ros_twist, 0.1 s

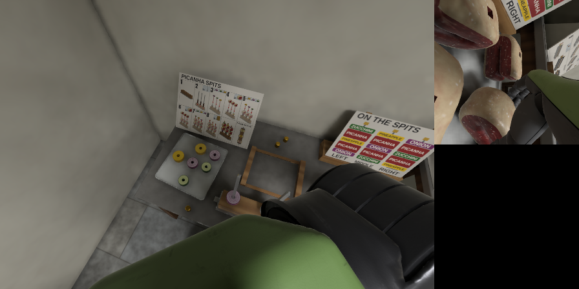R -70 -658 76, -64 -9 -77, 14 -99 0, 70, tips 15 5 125, 21 89 126, 4 90 125, -12 90 122. Base. Camera 111 -27 893, 46 -20 -87, -40 -92 0

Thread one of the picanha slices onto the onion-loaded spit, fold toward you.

twist: {linear: {x: 0.000, y: 0.000, z: 0.000}, angular: {x: 0.00, y: 0.00, z: 0.00}}
gripper: {position: 0.070}
thumb: {thumb_x: 0.000, thumb_y: 0.000, thumb_z: 0.000}
index: {index_x: 0.000, index_y: 0.000, index_z: 0.000}
middle: {middle_x: 0.000, middle_y: 0.000, middle_z: 0.000}
ring: {ring_x: 0.000, ring_y: 0.000, ring_z: 0.000}
cmd_vel: {linear: {x: 0.000, y: 0.000}, angular: {z: 0.00}}
